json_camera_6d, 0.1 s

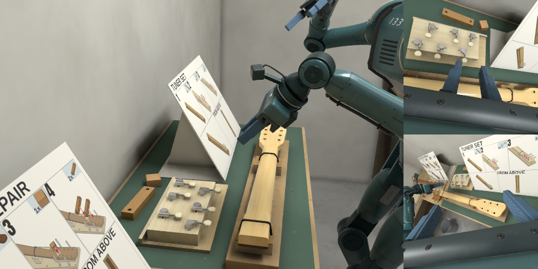R 300 -351 1309, -67 66 -34, -36 11 93, 110. L 96 -2 935, -59 58 56, 29 -49 82, 31. Base. Camera 533, -1 -93 -35
{"right": {"position": [0.300, -0.351, 1.309], "rotation": [-0.652, -0.740, -0.165, -0.359, 0.110, 0.927], "gripper": 0.110}, "left": {"position": [0.096, -0.002, 0.935], "rotation": [-0.751, -0.648, -0.124, 0.291, -0.494, 0.820], "gripper": 0.031}, "base": [0.000, 0.000, 0.000]}

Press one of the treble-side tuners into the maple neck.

{"right": {"position": [0.301, -0.351, 1.309], "rotation": [-0.652, -0.740, -0.165, -0.360, 0.110, 0.926], "gripper": 0.110}, "left": {"position": [0.063, 0.026, 0.930], "rotation": [-0.812, -0.580, -0.066, 0.239, -0.433, 0.869], "gripper": 0.031}, "base": [0.000, 0.000, 0.000]}
